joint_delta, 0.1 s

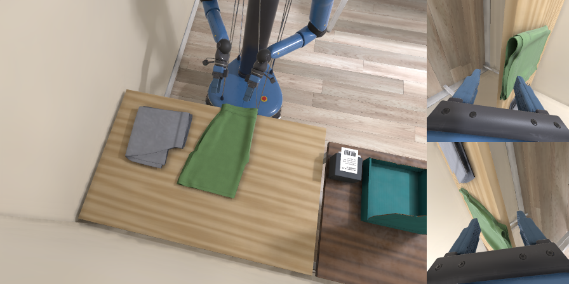R joints -28 -33 124 -37 -42 -40, 402 -148 41, 85 -1 -53, -53 9 -85, 70. L joints -47 -23 117 -37 -50 -43, 400 22 20, 80 -18 -58, 57 -12 82, 65. Torso joints 632. Base. Camera 1099 23 1280, -32 -9 -94, -22 97 -2

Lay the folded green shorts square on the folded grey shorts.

R376531452390438624500 L500484487414498604504 B500500500
